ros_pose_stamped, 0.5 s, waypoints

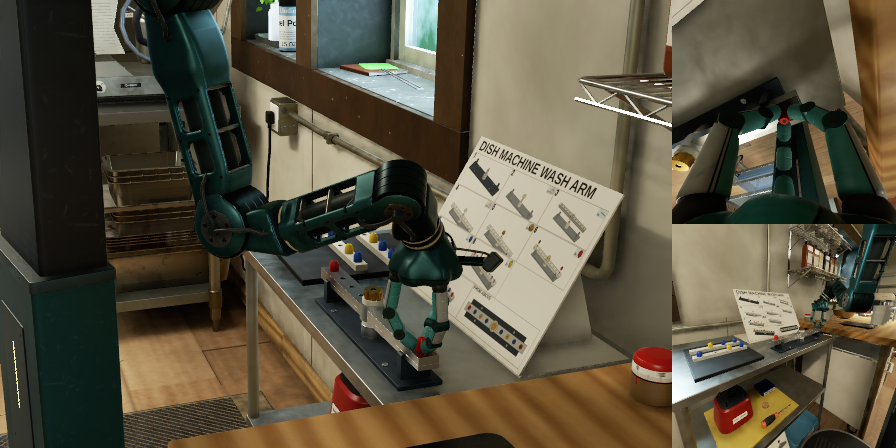R 319 -262 74, 0 1 -100, -93 -38 -1, 11, tips 0 -13 152, 12 7 151, -12 7 152. Base. Camera -440 -1240 621, 51 81 -29, 85 -53 1
pose: {position: {x: 0.3189, y: -0.2623, z: 0.0736}, orientation: {x: -0.830, y: 0.557, z: 0.000, w: 0.004}}
gripper: {position: 0.0106}
thumb: {thumb_x: 0.0000, thumb_y: -0.0130, thumb_z: 0.1516}
index: {index_x: 0.0118, index_y: 0.0068, index_z: 0.1513}
middle: {middle_x: -0.0122, middle_y: 0.0071, middle_z: 0.1515}
base: {forward: 0.0000, left: 0.0000, turn_left: 0.000}

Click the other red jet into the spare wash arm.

pose: {position: {x: 0.3197, y: -0.2612, z: 0.0912}, orientation: {x: -0.830, y: 0.557, z: -0.002, w: 0.004}}
gripper: {position: 0.0112}
thumb: {thumb_x: 0.0000, thumb_y: -0.0144, thumb_z: 0.1519}
index: {index_x: 0.0129, index_y: 0.0069, index_z: 0.1515}
middle: {middle_x: -0.0133, middle_y: 0.0071, middle_z: 0.1516}
